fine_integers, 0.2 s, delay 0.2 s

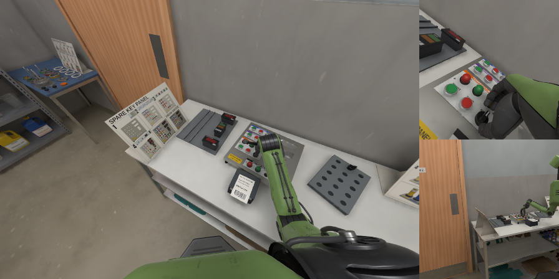R 527 -303 94, 0 2 -100, 85 -53 -1, 33, tips 15 23 125, 24 71 126, 7 71 125, -10 40 66. Base. Camera 127 -8 701, 64 -7 -76, -10 -99 0
52691,-30277,9428,-27336,-15166,-79,3326,1509,2257,12461,2395,7074,12580,658,7093,12485,-986,4037,6571,0,0,0

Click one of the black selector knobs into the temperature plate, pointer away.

52748,-30260,7508,-27344,-14782,-218,2354,1510,2647,12417,2394,6375,12580,658,6693,12485,-989,4038,6588,-2,-1,-1
